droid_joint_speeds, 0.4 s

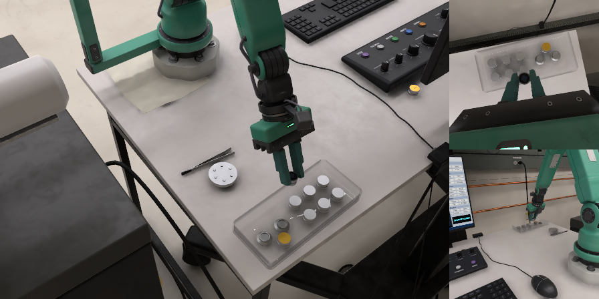R joints 9 22 121 6 -11, 486 -74 79, 50 -8 -86, 1 -100 10, 23. Camera 834 -490 781, -52 38 -77, 59 81 1

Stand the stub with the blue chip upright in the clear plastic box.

[0.12, 0.15, -0.11, -0.05, -0.09, 0.88]
